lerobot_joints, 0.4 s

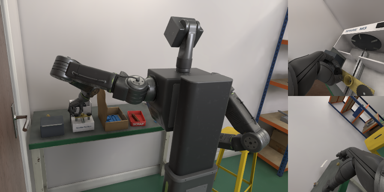R joints -56 16 -7 128 63 43 35, 289 -262 89, 96 28 5, 28 -96 4, 81, tips 13 -10 103, 18 89 104, 3 90 105, -11 90 102, -24 88 86. L joints 116 60 -143 111 55 -74 123, 485 398 99, 0 0 -100, -45 -89 0, 17, tips 13 -24 104, 20 -54 105, 5 -54 105, -8 -33 54, -18 -32 49. Torso joints 719. Base. Camera -691 529 653, 85 -40 -34, -40 -91 8
{"right_j1.pos": -56.3, "right_j2.pos": 15.6, "right_j3.pos": -7.0, "right_j4.pos": 127.8, "right_j5.pos": 63.4, "right_j6.pos": 43.2, "right_j7.pos": 34.9, "right_grip.pos": 100, "right_thumb_x.pos": 12.6, "right_thumb_y.pos": -10.4, "right_thumb_z.pos": 103.3, "right_index_x.pos": 17.7, "right_index_y.pos": 89.0, "right_index_z.pos": 104.3, "right_middle_x.pos": 3.3, "right_middle_y.pos": 89.7, "right_middle_z.pos": 105.3, "right_ring_x.pos": -10.5, "right_ring_y.pos": 89.9, "right_ring_z.pos": 102.2, "right_little_x.pos": -23.6, "right_little_y.pos": 87.9, "right_little_z.pos": 85.7, "left_j1.pos": 116.1, "left_j2.pos": 60.2, "left_j3.pos": -143.1, "left_j4.pos": 110.7, "left_j5.pos": 55.5, "left_j6.pos": -73.8, "left_j7.pos": 122.8, "left_grip.pos": 21, "left_thumb_x.pos": 12.6, "left_thumb_y.pos": -24.2, "left_thumb_z.pos": 104.2, "left_index_x.pos": 20.1, "left_index_y.pos": -53.8, "left_index_z.pos": 105.1, "left_middle_x.pos": 4.9, "left_middle_y.pos": -54.0, "left_middle_z.pos": 104.8, "left_ring_x.pos": -8.0, "left_ring_y.pos": -33.4, "left_ring_z.pos": 54.5, "left_little_x.pos": -17.9, "left_little_y.pos": -32.5, "left_little_z.pos": 49.0, "t1.pos": 718.8, "forward.pos": 0.0, "left.pos": 0.0, "turn_left.pos": 0.0}

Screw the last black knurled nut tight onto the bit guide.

{"right_j1.pos": -56.4, "right_j2.pos": 15.5, "right_j3.pos": -6.9, "right_j4.pos": 128.0, "right_j5.pos": 63.6, "right_j6.pos": 43.1, "right_j7.pos": 34.7, "right_grip.pos": 100, "right_thumb_x.pos": 12.5, "right_thumb_y.pos": -10.3, "right_thumb_z.pos": 103.3, "right_index_x.pos": 17.8, "right_index_y.pos": 89.0, "right_index_z.pos": 104.3, "right_middle_x.pos": 3.3, "right_middle_y.pos": 89.6, "right_middle_z.pos": 105.3, "right_ring_x.pos": -10.6, "right_ring_y.pos": 89.9, "right_ring_z.pos": 102.2, "right_little_x.pos": -23.6, "right_little_y.pos": 87.8, "right_little_z.pos": 85.8, "left_j1.pos": 108.8, "left_j2.pos": 82.3, "left_j3.pos": -129.5, "left_j4.pos": 112.5, "left_j5.pos": 52.5, "left_j6.pos": -43.4, "left_j7.pos": 55.4, "left_grip.pos": 1, "left_thumb_x.pos": 14.8, "left_thumb_y.pos": -48.0, "left_thumb_z.pos": 95.0, "left_index_x.pos": 17.9, "left_index_y.pos": -40.5, "left_index_z.pos": 100.3, "left_middle_x.pos": 4.9, "left_middle_y.pos": -41.5, "left_middle_z.pos": 99.1, "left_ring_x.pos": -8.0, "left_ring_y.pos": -33.3, "left_ring_z.pos": 50.8, "left_little_x.pos": -17.0, "left_little_y.pos": -32.5, "left_little_z.pos": 46.2, "t1.pos": 717.6, "forward.pos": 0.1, "left.pos": 0.0, "turn_left.pos": 0.0}
